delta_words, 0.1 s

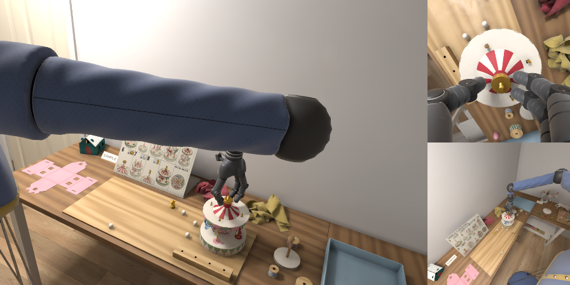R 120 673 881, 0 100 -1, 80 0 60, 42, tips 0 -32 176, 15 32 178, -15 31 178. Base. Camera 1645, 4 45 89, 100 -10 0

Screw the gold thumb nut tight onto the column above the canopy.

R right 1 near 1 ccw 22 tipleft 1 open 1t500500500i500501500m500500500
